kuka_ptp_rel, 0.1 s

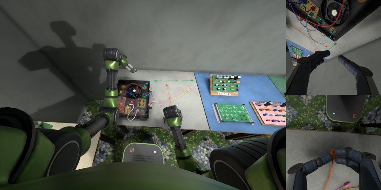R joints -16 -18 124 -35 -105 -93, 351 -191 16, 3 12 -99, -18 98 11, 4, tips 0 -11 127, 12 10 130, -12 11 130. L joints -2 28 105 5 -90 -129, 667 118 251, 18 -56 -81, 84 52 -18, 28, tips 0 21 145, 12 -16 146, -12 -31 147. Torso joints 611. Base. Camera 101 4 802, 52 3 -85, 6 -100 0

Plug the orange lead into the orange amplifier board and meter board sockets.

R: PTP_REL {A1 -1.12, A2 2.46, A3 1.58, A4 -3.42, A5 -2.15, A6 -4.36}
R: GRIP(0.0)
R: SET_middle({middle_x 0.0, middle_y -1.0, middle_z -0.2})
